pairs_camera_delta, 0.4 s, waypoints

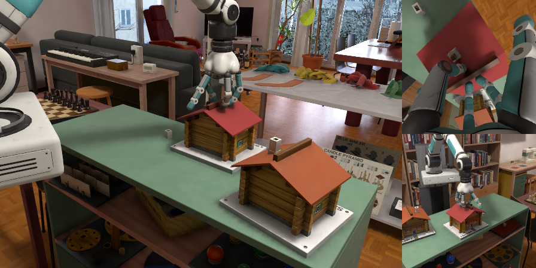R 60 -96 1018, 1 92 40, 78 25 -58, 29, tips 0 -22 147, 106 -34 135, 13 18 146, -14 19 146, -103 -33 138. Base. Camera 470, 3 -92 -39

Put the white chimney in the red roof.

position x=-6 y=-30 z=-9 grip=-2 thumb thumb_x=+0 thumb_y=+0 thumb_z=+0 index index_x=+6 index_y=-2 index_z=-4 middle middle_x=+0 middle_y=+0 middle_z=+1 ring ring_x=+1 ring_y=-1 ring_z=+1 little little_x=-8 little_y=-2 little_z=-6 | base forward=+0 left=-1 turn_left=+0.0
